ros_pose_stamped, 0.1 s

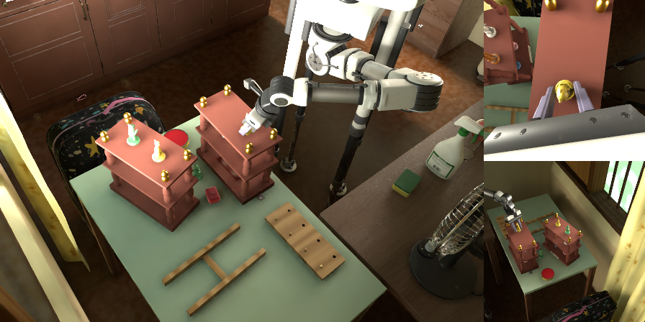R 549 -112 272, -3 -42 -91, -100 7 0, 36. Base. Camera 1383 275 1276, -56 -26 -79, -49 87 5
pose: {position: {x: 0.5489, y: -0.1124, z: 0.2719}, orientation: {x: 0.667, y: -0.712, z: 0.148, w: 0.159}}
gripper: {position: 0.0359}
base: {forward: 0.0000, left: 0.0000, turn_left: 0.000}

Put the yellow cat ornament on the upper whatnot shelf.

pose: {position: {x: 0.5488, y: -0.1125, z: 0.2719}, orientation: {x: 0.667, y: -0.713, z: 0.146, w: 0.160}}
gripper: {position: 0.0549}
